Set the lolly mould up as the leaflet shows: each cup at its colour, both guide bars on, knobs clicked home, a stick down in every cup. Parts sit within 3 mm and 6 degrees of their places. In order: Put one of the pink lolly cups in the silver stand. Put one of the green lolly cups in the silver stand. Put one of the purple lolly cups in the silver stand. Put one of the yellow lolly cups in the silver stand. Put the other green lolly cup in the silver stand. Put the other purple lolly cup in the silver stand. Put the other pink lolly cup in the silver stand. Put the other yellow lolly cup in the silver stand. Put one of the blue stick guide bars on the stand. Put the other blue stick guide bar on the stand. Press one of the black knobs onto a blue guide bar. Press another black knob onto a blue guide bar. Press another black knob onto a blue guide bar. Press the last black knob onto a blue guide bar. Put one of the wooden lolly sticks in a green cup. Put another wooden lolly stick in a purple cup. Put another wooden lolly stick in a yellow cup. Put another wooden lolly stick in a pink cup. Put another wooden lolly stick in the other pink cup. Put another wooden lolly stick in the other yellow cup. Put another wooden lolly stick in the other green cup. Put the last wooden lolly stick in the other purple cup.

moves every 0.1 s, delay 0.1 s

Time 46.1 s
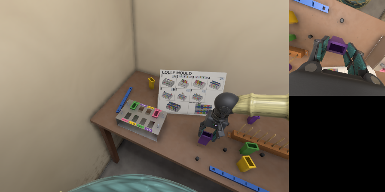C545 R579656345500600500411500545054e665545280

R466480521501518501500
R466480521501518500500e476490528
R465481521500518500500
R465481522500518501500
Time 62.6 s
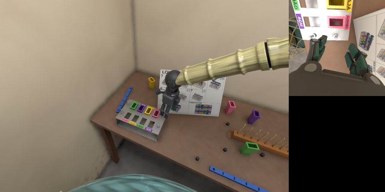C545 R541656378500600501568500573066e622527319

R548499480499514500500
R547499480499513500500
R548499480500513499500
R547500479500513499503
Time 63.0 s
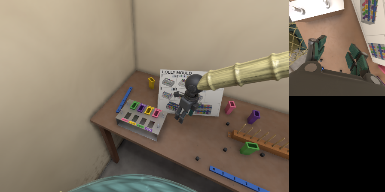C545 R562656369499600500582500557070e636523305

R547499480499513500500
R547499481499513500500
R548500480499513499500
R547499480500513499500
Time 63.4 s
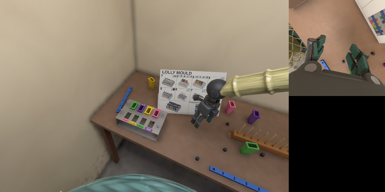C545 R580656361499600500591501542073e646522293

R546499480500513499500
R547499479499513500503
R548500480499513500500
R547500480500513499500
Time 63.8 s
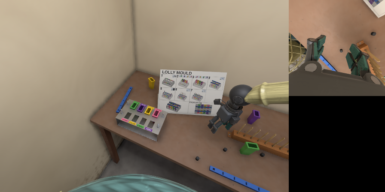C545 R604655351499600500598501520076e661522272

R547500480500514499500
R546500481499513499500
R545502481499512499500
R542503483500512499500
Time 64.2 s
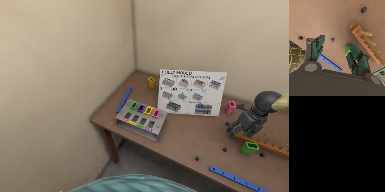C545 R625656342499600500600501500076e669524255

R536505485500511500500
R528507487500508500500
R521510491499506499500
R514510495499504499500
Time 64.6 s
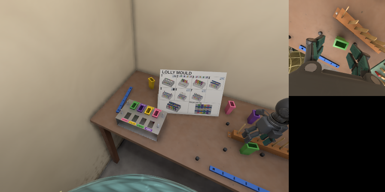C545 R640659336499600500599501485076e673528245

R507508498
R502506498
hold
hold
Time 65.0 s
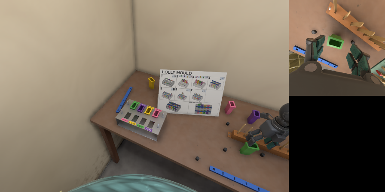C545 R643662334499600500598500482076e673529245

hold
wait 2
R499499501
hold
hold
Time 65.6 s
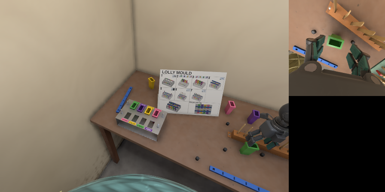C545 R643662335500600500598500482076e673529245

hold
R496509501500501500494
R494518503500501500489
R495520503
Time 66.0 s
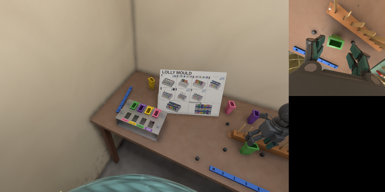C545 R642665335500600500598500482071e673530249

R498516501
R499508499
hold
hold
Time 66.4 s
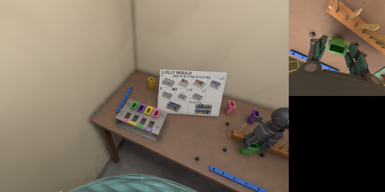C545 R641670335500600500598500482065e673532251

R500499501500501500480
hold
hold
hold
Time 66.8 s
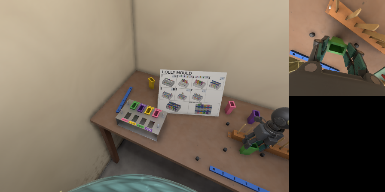C545 R641670335500600500598500481054e673532251

hold
hold
R497489500500499499500
R493477502500498500500
R479471505500495500500
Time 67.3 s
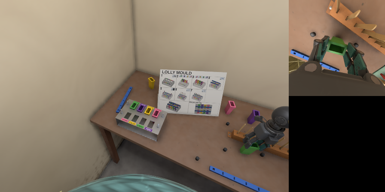C545 R640665336500600500598500482054e672530249

R465472509500491500500
R456475513500488500500
R452480513500487500500
R451483513500487500500
